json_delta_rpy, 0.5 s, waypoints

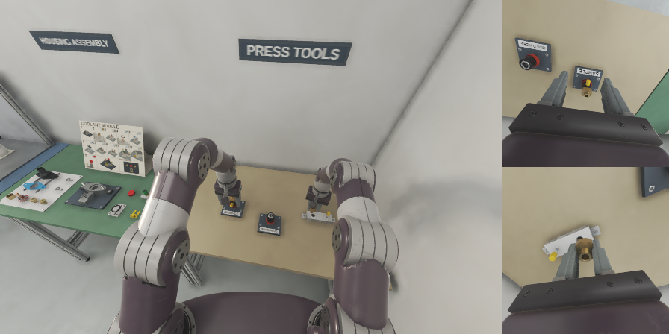R 543 -293 93, 0 0 -100, 38 93 1, 27. L 497 91 201, 1 0 -100, 17 98 0, 60. Base. Camera 26 -1 868, 72 1 -70, 1 -100 0

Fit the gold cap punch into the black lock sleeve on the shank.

{"right": {"position": {"x": -10.4, "y": 72.4, "z": 32.4}, "rotation": {"roll": 0.0, "pitch": 0.2, "yaw": 38.5}, "grip": 0.00}, "left": {"position": {"x": 0.0, "y": 0.3, "z": 0.0}, "rotation": {"roll": -0.1, "pitch": -0.1, "yaw": 0.0}}, "base": {"forward": -0.1, "left": 0.0, "turn_left": 0.0}}
